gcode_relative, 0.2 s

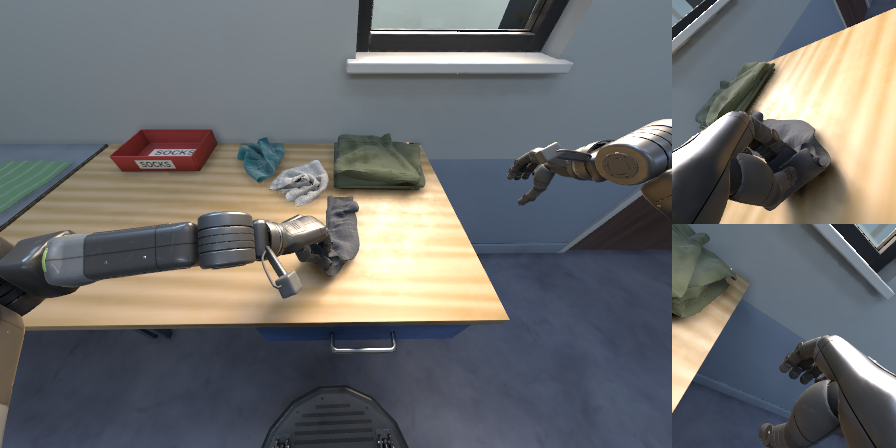R 562 -459 923, 17 -3 -98, 97 -17 18, 63, tips 15 8 124, 21 86 125, 4 86 125, -12 86 122, -28 88 110. L 432 24 849, 13 -14 -98, -67 71 -19, 0, tips 17 -43 122, 22 -60 126, 4 -58 126, -13 -51 122, -28 -54 109. Base. Head -2 39. Camera 157 -4 1265, 66 -3 -75, -4 -100 0

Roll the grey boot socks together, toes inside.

T1 G91 G1 X0.0 Y0.0 Z0.0 A0.0 B0.0 C0.0 S63.1
T2 G91 G1 X0.7 Y-0.9 Z3.5 A4.8 B4.7 C1.1 S0.0
